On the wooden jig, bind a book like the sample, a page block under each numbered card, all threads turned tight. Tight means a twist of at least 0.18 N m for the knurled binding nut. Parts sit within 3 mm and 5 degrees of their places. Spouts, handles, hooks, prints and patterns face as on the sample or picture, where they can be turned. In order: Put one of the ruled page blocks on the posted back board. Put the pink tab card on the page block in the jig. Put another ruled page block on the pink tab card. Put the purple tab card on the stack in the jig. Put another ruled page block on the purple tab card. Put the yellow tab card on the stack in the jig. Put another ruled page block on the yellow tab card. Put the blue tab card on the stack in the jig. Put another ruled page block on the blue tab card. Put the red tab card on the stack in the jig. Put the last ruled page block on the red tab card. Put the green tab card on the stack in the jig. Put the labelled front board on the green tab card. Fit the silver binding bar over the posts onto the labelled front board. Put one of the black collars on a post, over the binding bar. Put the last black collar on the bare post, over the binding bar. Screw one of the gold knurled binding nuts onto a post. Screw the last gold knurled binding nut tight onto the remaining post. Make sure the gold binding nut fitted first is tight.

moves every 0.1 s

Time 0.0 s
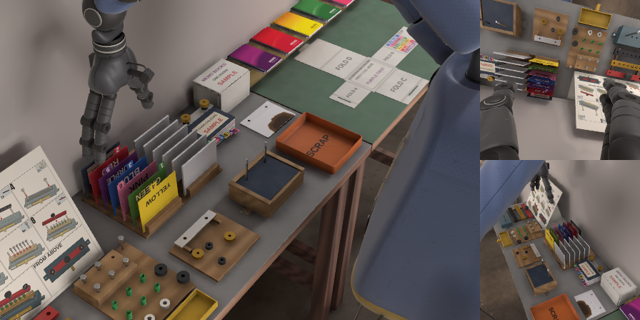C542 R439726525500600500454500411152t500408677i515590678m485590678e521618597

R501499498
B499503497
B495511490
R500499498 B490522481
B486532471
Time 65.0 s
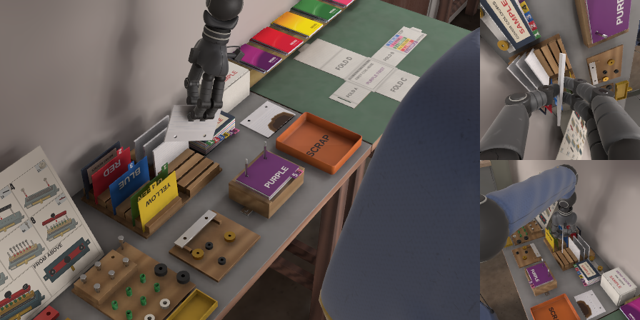C542 R473755573472593477544491411000t500490676i515511678m485511678e599650600

R529501490482528513500
R530501490482528513500e588541498
R531501489481529514500e590539491
R532501489481530515500
R533503489481530515500
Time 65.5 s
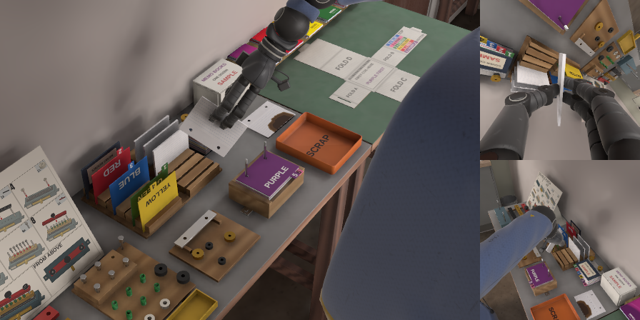C542 R488755569438574473500466406000t500490676i515511678m485510678e644670598

R533503488480531515500
R532502488480531515500
R532502487481530514500
R531502487482529514500e561519468
R529503487482529514500
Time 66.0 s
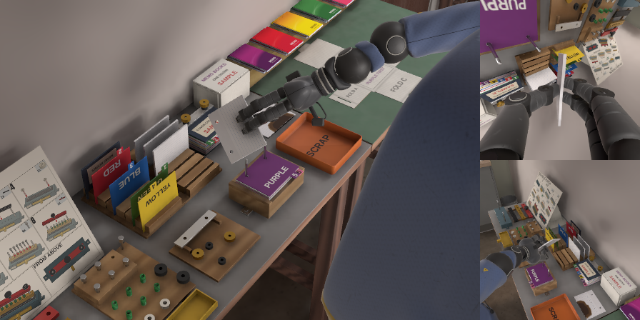C542 R504755564414550492468434432000t500490676i515511678m485510678e680684584

R528504488482529515500
R527506488483529514500
R526507488484528513500
R523509489483528513500
R519513490483529514500e505542477
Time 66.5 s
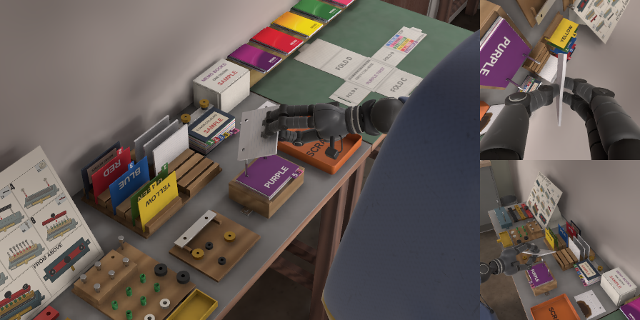C542 R516758560408532524462411475000t500490676i515511678m485510678e696696571

R515515491483529514500
R510518492484528512500
R506520494486526511500
R502520495489521509500
R501518496493514505500
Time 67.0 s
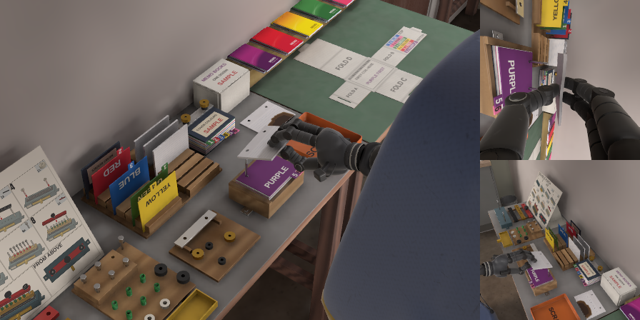C542 R520766559419526552477403513000t500490676i515511678m485510678e689723559

R500512498497508502500
R500507498499504501500
R500504498
R500502498
hold
